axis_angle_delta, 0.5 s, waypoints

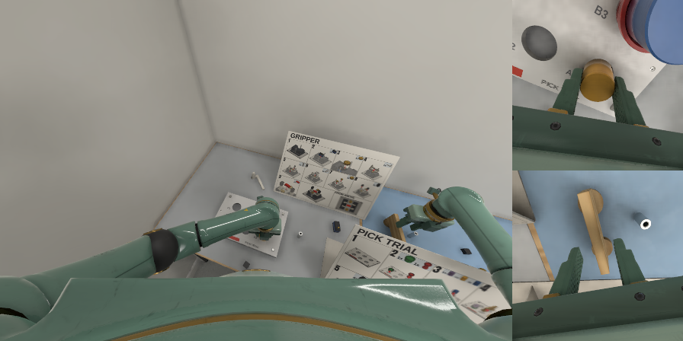R 318 -570 94, 1 1 -100, -22 -98 -2, 40. L 301 -31 46, 0 0 -100, -7 -100 0, 38. Base. Head 0 53. Camera 97 0 738, 60 0 -80, 0 -100 0

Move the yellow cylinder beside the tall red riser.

right position: 0.0 0.0 0.0; rotation: 0.43 -0.56 0.71 0.2
left position: -0.1 0.0 -0.2; rotation: 0.88 -0.44 -0.16 0.1; gripper: 5.4
base: 0.0 0.0 0.0
head: 0.1 0.0
